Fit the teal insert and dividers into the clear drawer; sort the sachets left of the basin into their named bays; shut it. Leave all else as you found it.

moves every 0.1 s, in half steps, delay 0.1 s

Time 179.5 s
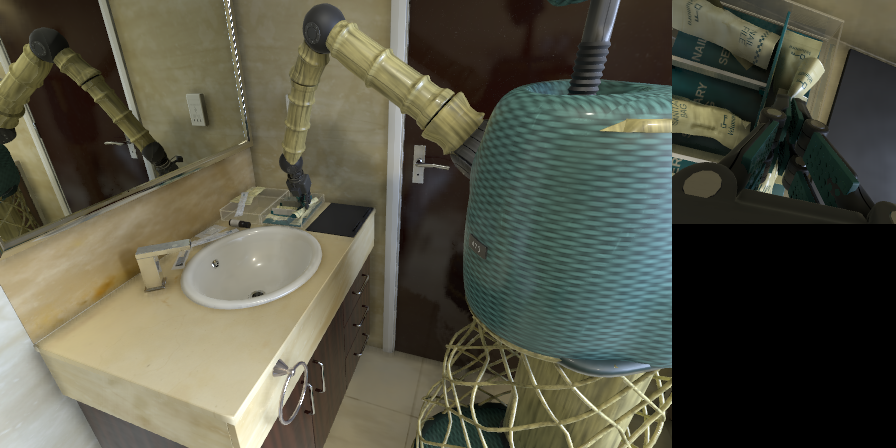C527 R459644593513588545596500472005e490490518

hold
hold
R499484498
R500460500
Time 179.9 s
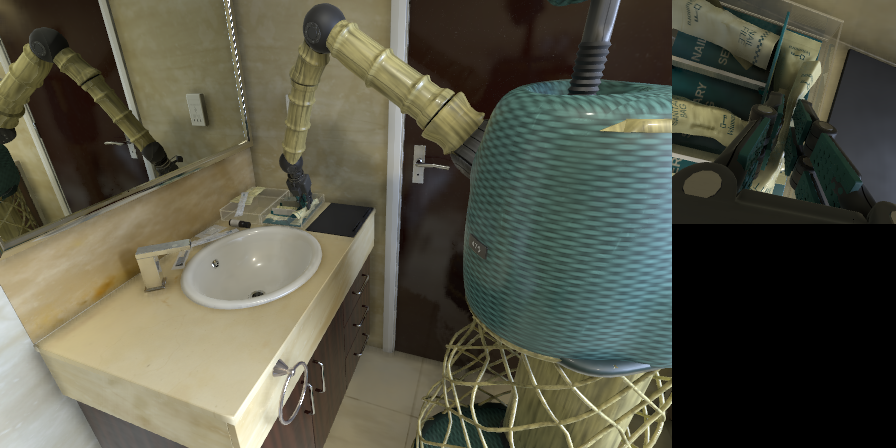C527 R459644593513588545596500472013e490490518

R508436494500492500500
R518422487501478502500
R527432483501464502500
R535460480503454500500
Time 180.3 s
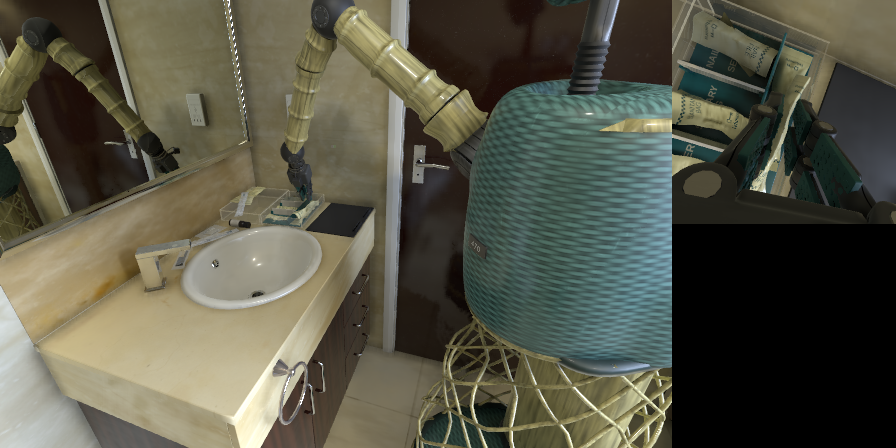C527 R461632592509588546598501480013e498479515

R538484478501448502500
R540496474497448500500
R540498474496450498500
R540500476498452497500
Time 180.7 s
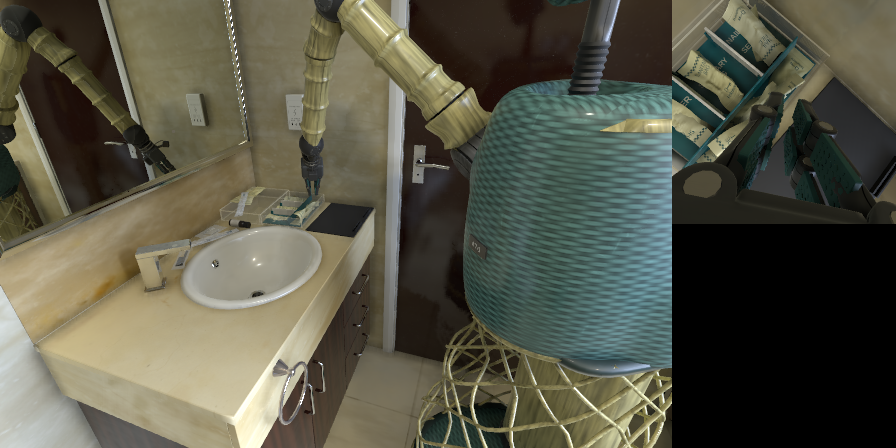C527 R469626588491588546598501517013e499472504

R530500481499462498500
R520500486499474498500
R513500493499484498500
hold
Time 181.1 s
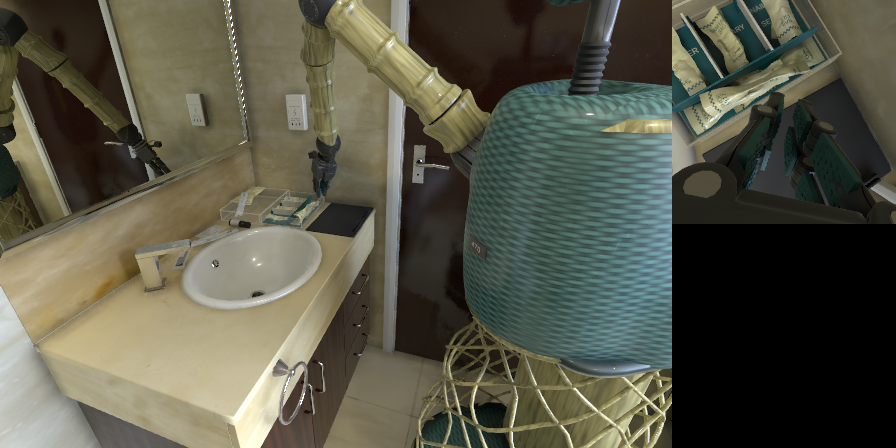C527 R475626583479589541589500545013e492476492

hold
hold
hold
hold
